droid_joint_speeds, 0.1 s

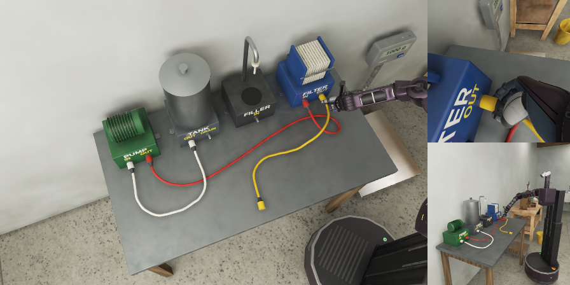R joints 74 50 -118 70 54 -43 -159, 562 -401 49, 79 3 -62, -48 -60 -64, 14, tips 8 29 102, 21 58 105, 1 52 106, -8 36 46, -18 35 43. Torso joints 800. Base. Camera 516 558 1488, 24 -33 -91, -85 -52 -3

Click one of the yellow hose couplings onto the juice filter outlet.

[0.00, 0.00, 0.00, 0.01, -0.01, 0.00, 0.01, 1.00, 0.000, 0.000, 0.000, 0.000, 0.000, 0.000, 0.000, 0.000, 0.000, 0.000, 0.000, 0.000, 0.000, 0.000, 0.000, 0.000, 0.000, 0.000, 0.00]
